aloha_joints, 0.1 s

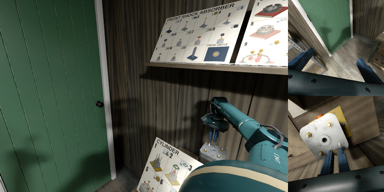R joints -45 76 61 51 -107 96 -125, 190 -778 263, -1 0 -100, 96 -28 -1, 12. L joints 29 61 13 131 -92 83 -21, 418 265 499, 68 -51 -53, -73 -55 -41, 110. Torso joints 479. Base. Head -50 17. Camera 90 -72 693, 62 -73 -29, -76 -64 0
[0.509, 1.066, 0.230, 2.284, -1.602, 1.441, -0.362, 1.00, -0.783, 1.334, 1.065, 0.889, -1.873, 1.676, -2.179, 0.11, 0.479, 0.000, 0.000, 0.000, -0.871, 0.295]

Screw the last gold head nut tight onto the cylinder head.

[0.510, 1.067, 0.229, 2.284, -1.600, 1.442, -0.361, 1.00, -0.773, 1.372, 0.976, 0.846, -1.803, 1.619, -2.240, 0.00, 0.479, 0.000, 0.000, -0.001, -0.871, 0.296]
